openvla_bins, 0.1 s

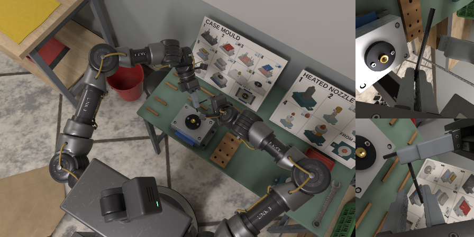R 135 -64 1200, -28 -34 90, -26 -88 -41, 22. L 77 -59 1223, 31 85 42, 28 34 -90, 5. Base. Camera 1347, -2 -37 -93

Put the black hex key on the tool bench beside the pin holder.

128 128 128 128 128 126 50 128 128 128 128 128 128 11 128 128 128
